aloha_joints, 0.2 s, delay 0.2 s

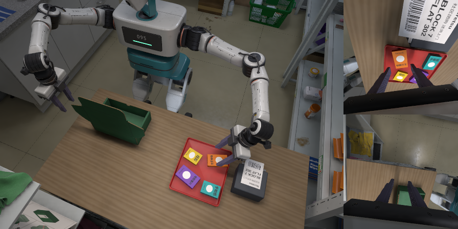R joints 121 23 -115 64 -59 94 -54, 551 -187 183, -3 0 -100, -100 1 3, 48. L joints 112 69 -119 59 -55 85 -85, 494 506 70, 13 -39 -91, 95 32 0, 71. Torso joints 270. Base. Camera 933 464 1004, -50 -20 -84, -36 93 -1
[1.962, 1.204, -2.074, 1.027, -0.956, 1.490, -1.487, 0.55, 2.110, 0.399, -2.006, 1.115, -1.027, 1.646, -0.944, 0.38, 0.270, 0.000, 0.000, 0.000]

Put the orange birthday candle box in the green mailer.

[1.876, 1.198, -2.070, 1.017, -0.933, 1.421, -1.525, 0.55, 2.109, 0.398, -2.006, 1.112, -1.027, 1.647, -0.946, 0.38, 0.270, 0.000, 0.000, 0.000]
